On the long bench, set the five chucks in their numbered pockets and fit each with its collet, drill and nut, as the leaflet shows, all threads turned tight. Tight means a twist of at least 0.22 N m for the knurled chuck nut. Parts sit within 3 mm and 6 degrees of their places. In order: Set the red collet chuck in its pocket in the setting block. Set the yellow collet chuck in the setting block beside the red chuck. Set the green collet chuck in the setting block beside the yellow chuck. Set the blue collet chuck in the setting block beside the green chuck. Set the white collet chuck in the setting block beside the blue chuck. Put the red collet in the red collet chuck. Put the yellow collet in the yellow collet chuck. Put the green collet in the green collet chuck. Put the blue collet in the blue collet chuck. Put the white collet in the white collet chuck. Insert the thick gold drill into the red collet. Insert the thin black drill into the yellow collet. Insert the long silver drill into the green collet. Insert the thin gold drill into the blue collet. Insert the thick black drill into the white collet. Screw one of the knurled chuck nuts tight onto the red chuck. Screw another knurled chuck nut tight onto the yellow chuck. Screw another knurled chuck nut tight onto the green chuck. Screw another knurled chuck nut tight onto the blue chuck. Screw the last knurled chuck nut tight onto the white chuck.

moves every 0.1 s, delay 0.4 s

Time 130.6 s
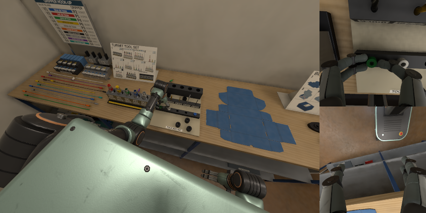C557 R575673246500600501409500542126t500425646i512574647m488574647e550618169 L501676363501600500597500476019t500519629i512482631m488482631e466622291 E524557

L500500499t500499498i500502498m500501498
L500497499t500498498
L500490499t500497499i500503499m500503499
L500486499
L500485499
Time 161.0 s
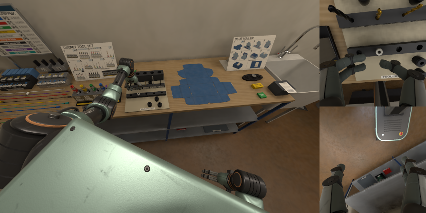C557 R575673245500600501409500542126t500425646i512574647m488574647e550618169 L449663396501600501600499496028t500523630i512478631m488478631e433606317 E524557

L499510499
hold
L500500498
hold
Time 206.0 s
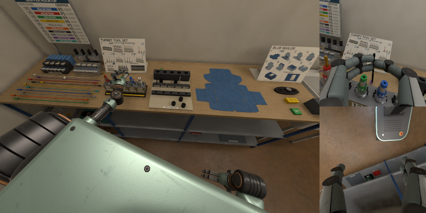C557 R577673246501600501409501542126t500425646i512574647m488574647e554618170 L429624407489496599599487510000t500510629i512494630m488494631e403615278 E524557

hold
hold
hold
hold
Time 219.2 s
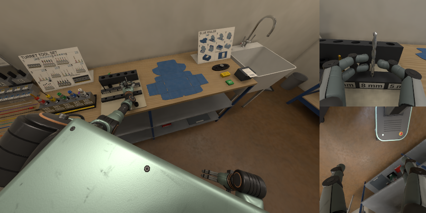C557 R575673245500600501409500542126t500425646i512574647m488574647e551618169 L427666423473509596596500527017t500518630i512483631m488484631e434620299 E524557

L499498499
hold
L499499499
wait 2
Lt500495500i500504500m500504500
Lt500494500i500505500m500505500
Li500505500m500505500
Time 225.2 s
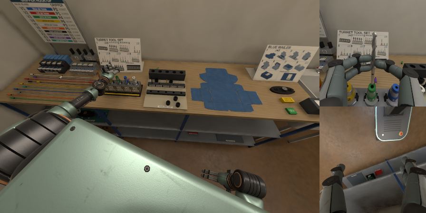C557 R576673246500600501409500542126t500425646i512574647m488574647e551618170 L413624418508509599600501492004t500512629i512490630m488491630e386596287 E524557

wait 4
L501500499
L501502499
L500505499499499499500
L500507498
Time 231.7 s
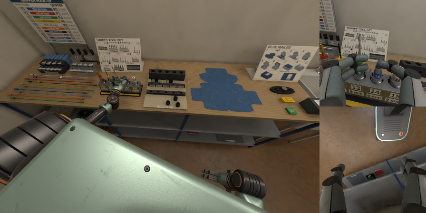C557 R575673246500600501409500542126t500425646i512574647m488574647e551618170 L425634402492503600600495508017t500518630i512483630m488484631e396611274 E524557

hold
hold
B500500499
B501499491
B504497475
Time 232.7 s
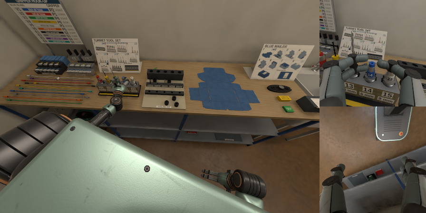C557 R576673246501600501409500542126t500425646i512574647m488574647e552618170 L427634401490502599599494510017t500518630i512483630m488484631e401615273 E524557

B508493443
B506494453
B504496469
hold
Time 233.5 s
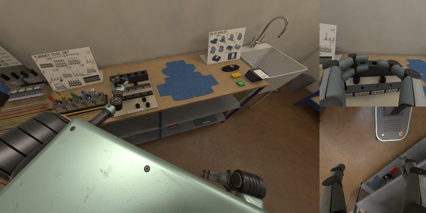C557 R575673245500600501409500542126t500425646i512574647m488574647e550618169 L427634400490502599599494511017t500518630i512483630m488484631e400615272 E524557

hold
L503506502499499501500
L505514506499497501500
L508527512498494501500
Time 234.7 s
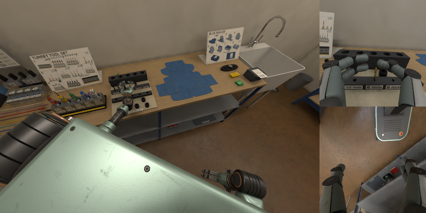C557 R575673246500600501409500542126t500425646i512574647m488574647e551618170 L432654409477507597597498523017t500518630i512483630m488484631e424625280 E524557

L498506504
hold
hold
hold
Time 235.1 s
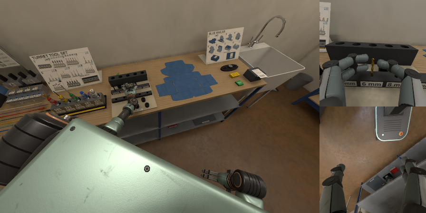C557 R575673246500600501409500542126t500425646i512574647m488574647e551618170 L434664415473509596596500527017t500518630i512483630m488484631e433624289 E524557

hold
hold
hold
hold
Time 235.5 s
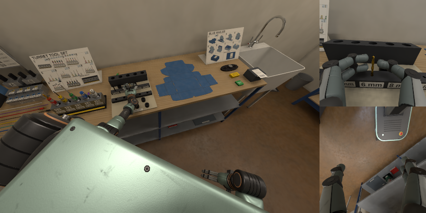C557 R575673246500600501409500542126t500425646i512574647m488574647e551618170 L433665416473509596596500527017t500518630i512483630m488484631e434624291 E524557

Lt500495500i500505500m500505500
hold
Lt500495500i500505500m500505500
Lt500496500i500505500m500505500
Lt500497500i500505500m500505500
Lt500497500i500505500m500505500
Lt500501500i500505500m500505500
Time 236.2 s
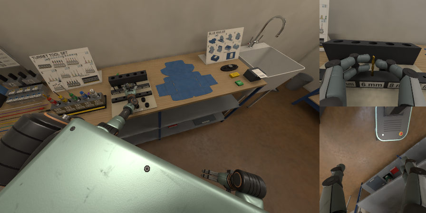C557 R575673246500600501409500542126t500425646i512574647m488574647e551618170 L433665416473509596596500527009t500513630i512487630m488488631e434624291 E524557

Lt500499498i500501499m500501499
Lt500497497i500501498m500502498
Lt500496497m500501498
L500496499t500495498i500502499m500503498
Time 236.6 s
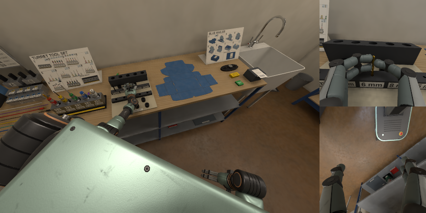C557 R575673246500600501409500542126t500425646i512574647m488574647e551618170 L433665416473509596596500527002t500511630i512492631m488492631e434624291 E524557

L500490499t500496499
L500484499
L500480499
L499481499
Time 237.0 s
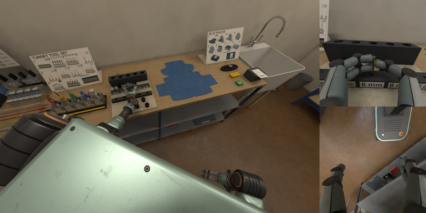C557 R575673246500600501409500542126t500425646i512574647m488574647e551618170 L433665416473509596596500527001t500511629i512492630m488493631e434624291 E524557

L499484498
L496485496502499499500
L491484493504499497500
L484478489505499495500
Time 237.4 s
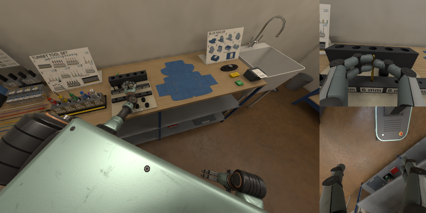C557 R575673246500600501409500542126t500425646i512574647m488574647e551618169 L433659416473509596596500527000t500510630i512492630m488493631e431624289 E524557

L477470484507499493500
L472464480507499492500
L470461477507499492500
L471461476505501494500
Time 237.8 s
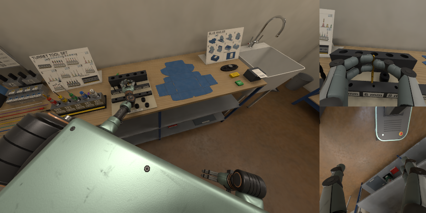C557 R575673246500600501409500542126t500425646i512574647m488574647e551618169 L430653414473506596596496528000t500510630i512492630m488493631e427624286 E524557

L474463477503503497500
L479468479500505501500
L485475482498506504500
L492483486496506506500
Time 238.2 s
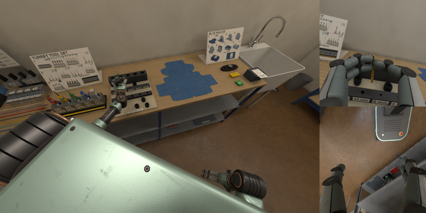C557 R575673246500600501409500542126t500425646i512574647m488574647e551618170 L419638406472501596595483528000t500510630i512492630m488493631e412620278 E524557

L498489490495506507500
L501493492495506508500
L501495493496506508500
L501496494497505506500
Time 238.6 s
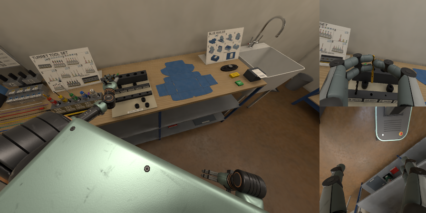C557 R576673246500600501409500542126t500425646i512574647m488574647e551618170 L411627398480502598597485520000t500510630i512492630m488493631e389604275 E524557

L501497496498503504500
L501498498498501502500
L501499499499500501500
L501498499
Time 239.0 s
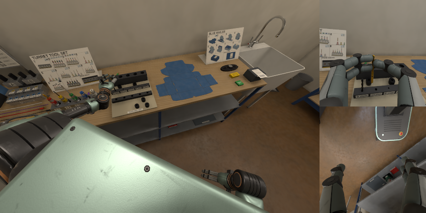C557 R576673246500600501409500542126t500425646i512574647m488574647e551618170 L411624395488507599599497512000t500510630i512492630m488493631e378588278 E524557

hold
hold
L500499499
hold
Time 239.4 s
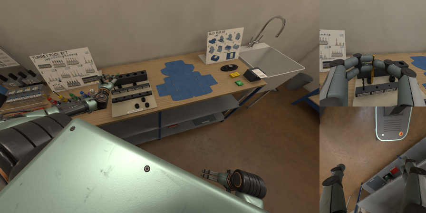C557 R576673246500600501409500542126t500425646i512574647m488574647e551618170 L412624395490509599599500510000t500510630i512492630m488493631e376583280 E524557

B496503505
B486510519
B473518537
B464524550
B464525550
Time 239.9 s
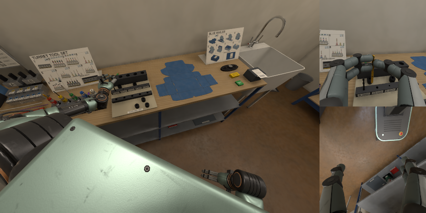C557 R575673246500600501409500542126t500425646i512574647m488574647e551618170 L412624395490509599599500510000t500510630i512492630m488493631e376583280 E524557

B470521541
B484512522
hold
hold
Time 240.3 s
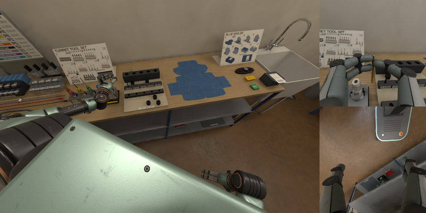C557 R575673245500600501409500542126t500425646i512574647m488574647e551618168 L411624394489509599599500511000t500510630i512492630m488493631e378582283 E524557

hold
L499500500500500500500
hold
hold
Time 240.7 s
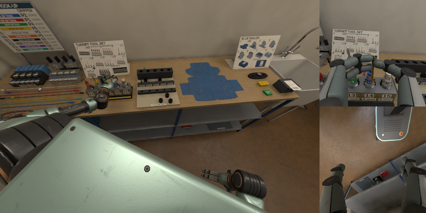C557 R577673246501600501409500542126t500425646i512574647m488574647e554618171 L413624395490508599599500510000t500510630i512492630m488493631e378583281 E524557

hold
hold
hold
hold
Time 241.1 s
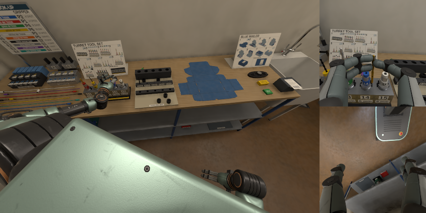C557 R575673245500600501409500542126t500425646i512574647m488574647e551618169 L411624394490509599599500510000t500510630i512492630m488493631e375582280 E524557

L497499505501500500500
L492499511503500500500
L490499518504500501500
L490499521505500501500
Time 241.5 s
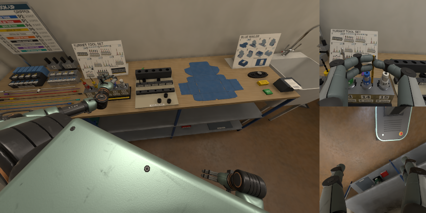C557 R575673246500600501409500542126t500425646i512574647m488574647e551618169 L412624395490509599599500510000t500510630i512492630m488493631e375582280 E524557

L493499517504500501500
L496499510
L498499504
hold
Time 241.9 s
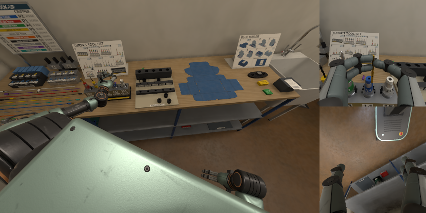C557 R576673246500600501409500542126t500425646i512574647m488574647e551618170 L409624401490505599599500510000t500510630i512492630m488493631e378588280 E524557

hold
hold
hold
hold
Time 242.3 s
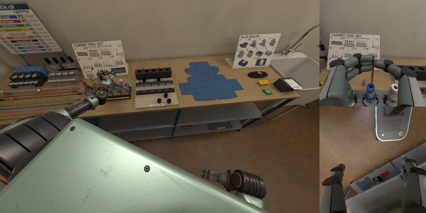C557 R575673246500600501409500542126t500425646i512574647m488574647e551618170 L406624405490502599599501510000t500510630i512492630m488493631e381593280 E524557

hold
L500501498
L500504498501500500500t500498499i500503498
L500506498
L500506499
hold
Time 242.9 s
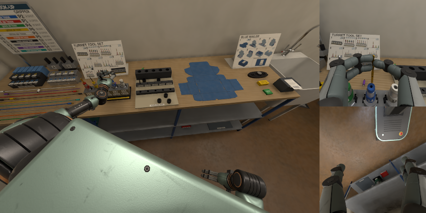C557 R576673246500600501409500542126t500425646i512574647m488574647e551618170 L407624405490502599599501510000t500510630i512492630m488493631e381593280 E524557

L501500499500500501500
hold
hold
hold
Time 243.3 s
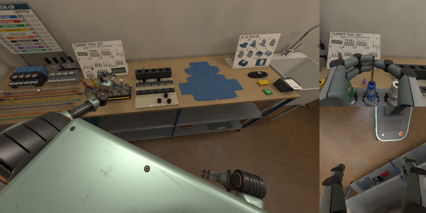C557 R576673246500600501409500542126t500425646i512574647m488574647e551618170 L406627405490501599599501510000t500510630i512492630m488493631e383596279 E524557

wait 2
L500500498
L500501498500500499500
L500502499
L501503499
L501503499
L500502499
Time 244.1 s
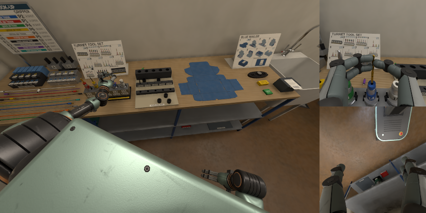C557 R576673246500600501409500542126t500425646i512574647m488574647e551618170 L406627404490501599599502510000t500510630i512492630m488493631e383597279 E524557

L500501499
hold
hold
hold
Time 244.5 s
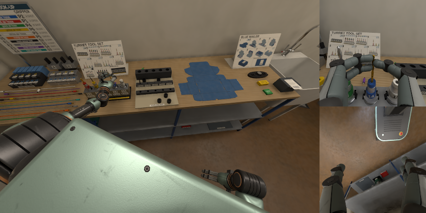C557 R576673246500600501409500542126t500425646i512574647m488574647e551618170 L406629404490501599599501510000t500510630i512492630m488493631e384598278 E524557

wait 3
L501502499
L501506499
L501511499
L501513499
L500511499
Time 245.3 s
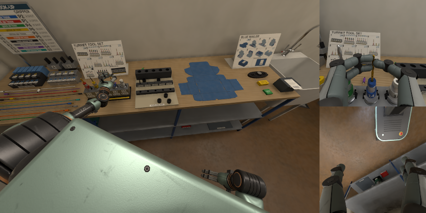C557 R576673246500600501409500542126t500425646i512574647m488574647e551618170 L406629404490501599599501510000t500510630i512492630m488493631e385599278 E524557

L500507499
hold
hold
hold
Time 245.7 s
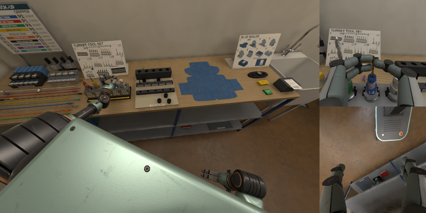C557 R576673246500600501409500542126t500425646i512574647m488574647e551618170 L406634404490501599599501510000t500510630i512492630m488493631e388603277 E524557

Lt500499499i500501499m500501499
L501499499t500500499i500501500m500501500
Lt500502500i500498500m500498500
Lt500503500i500497500m500497500
Lt500505500i500494500m500494500
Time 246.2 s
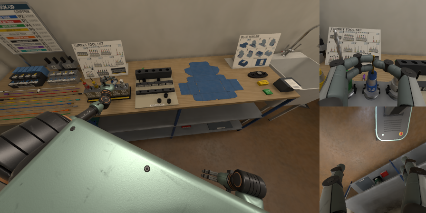C557 R576673246500600501409500542126t500425646i512574647m488574647e551618170 L406636404490501599599501510000t500510630i512492630m488493631e389604277 E524557

Lt500507500i500492500m500492500
Lt500505500m500493500
hold
hold
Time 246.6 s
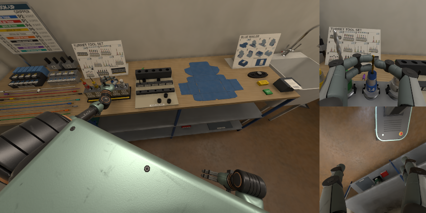C557 R576673246500600501409500542126t500425646i512574647m488574647e551618170 L406636404490501599599501510004t500512629i512491630m488491631e389605277 E524557

hold
L501498496
L502496490
L509494484501498499500
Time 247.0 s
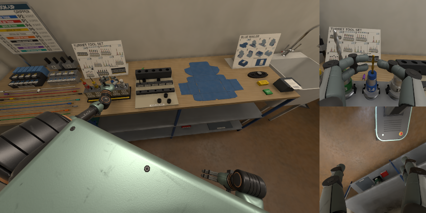C557 R576673246500600501409500542126t500425646i512574647m488574647e551618170 L406636404490501599599501510017t500518629i512484630m488483631e389605277 E524557

L520493480503495497500
L527495482504493495500
L529497489504492495500
L525498496504494496500
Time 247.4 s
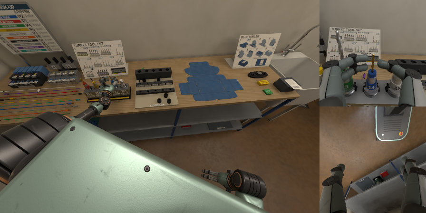C557 R576673246500600501409500542126t500425646i512574647m488574647e551618169 L407635402489501599599501511018t500518629i512483630m488483631e388604276 E524557

L517499499503496498500
L508499499501498499500
hold
hold
